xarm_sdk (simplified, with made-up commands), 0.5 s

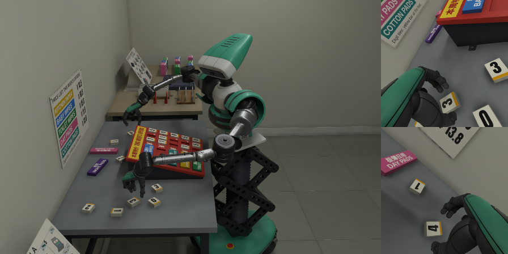R 489 -387 84, 3 0 -100, 96 -28 2, 57, tips 15 11 124, 24 82 126, 6 83 125, -10 40 65, -21 39 59. L 624 307 59, -1 0 -100, -42 91 0, 47, tips 15 -16 124, 24 -77 125, 6 -78 125, -10 -40 66, -21 -39 59. Base. Camera 866 1667 967, -31 -86 -41, -94 35 -2
right.set_servo_cartesian([489.4, -387.0, 83.5, 178.6, -0.6, 74.0])
right.set_gripper_position(504)
right.move_thumb(15.0, 10.6, 124.3)
right.move_index(23.9, 82.3, 125.6)
right.move_middle(6.4, 82.6, 125.3)
right.move_ring(-9.6, 40.2, 65.5)
right.move_little(-21.4, 38.7, 59.4)
left.set_servo_cartesian([623.7, 306.6, 59.4, 179.8, -0.8, -155.4])
left.set_gripper_position(415)
left.move_thumb(15.0, -15.8, 124.3)
left.move_index(23.8, -77.4, 125.4)
left.move_middle(6.3, -77.8, 125.1)
left.move_ring(-9.7, -40.1, 66.1)
left.move_little(-21.3, -39.0, 59.4)
base.move(0.0, 0.0, 0.0)

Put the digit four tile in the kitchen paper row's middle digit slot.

right.set_servo_cartesian([505.7, -385.3, 70.4, 180.0, -0.5, 28.7])
right.move_thumb(15.1, 11.1, 124.2)
right.move_index(23.9, 82.5, 125.7)
right.move_middle(6.4, 82.3, 125.2)
right.move_ring(-9.7, 40.2, 65.6)
right.move_little(-21.3, 38.7, 59.5)
left.set_servo_cartesian([626.3, 308.3, 51.0, 179.8, -0.3, -155.0])
left.set_gripper_position(412)
left.move_thumb(15.2, -15.6, 124.3)
left.move_index(23.8, -77.3, 125.4)
left.move_middle(6.3, -78.5, 124.8)
left.move_ring(-9.8, -40.2, 66.0)
left.move_little(-20.8, -39.3, 59.3)
base.move(0.0, 0.1, 0.0)
